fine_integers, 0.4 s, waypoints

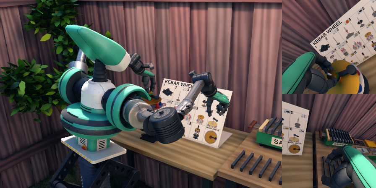R 390 -392 302, 5 16 -99, 94 -34 -1, 34, tips 15 22 124, 24 71 126, 6 71 126, -10 40 66, -22 39 59. L 406 52 300, 0 0 -100, -99 -17 0, 19, tips 20 -30 124, 23 -64 125, 6 -63 124, -10 -41 56, -22 -42 51. Base. Camera -680 -1113 888, 62 70 -36, 74 -67 -5
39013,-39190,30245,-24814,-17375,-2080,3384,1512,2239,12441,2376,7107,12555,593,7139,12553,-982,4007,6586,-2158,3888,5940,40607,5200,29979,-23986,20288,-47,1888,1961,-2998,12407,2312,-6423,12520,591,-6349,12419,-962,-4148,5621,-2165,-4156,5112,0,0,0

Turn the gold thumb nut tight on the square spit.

39047,-39232,30204,-24815,-17372,-2070,3359,1526,2316,12442,2373,7111,12553,590,7144,12549,-985,4026,6585,-2093,3964,5857,40597,5086,29953,-25051,18934,-45,421,1609,-6083,11109,2120,-4824,11936,588,-5198,11909,-1060,-4276,5556,-2131,-4159,5105,-5,0,-3
